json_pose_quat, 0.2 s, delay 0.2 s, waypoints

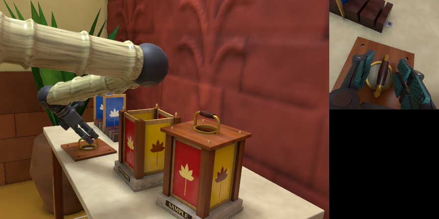R 545 212 823, 64 7 -76, 11 -99 1, 50. Base. Camera 223 -915 1233, 50 83 -24, 86 -51 5
{"arm": {"position": [0.545, 0.212, 0.823], "rotation": [0.016, -0.938, -0.051, -0.342], "gripper": 0.050}, "base": [0.000, 0.000, 0.000]}

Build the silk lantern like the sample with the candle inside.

{"arm": {"position": [0.547, 0.212, 0.813], "rotation": [0.016, -0.938, -0.048, -0.342]}}
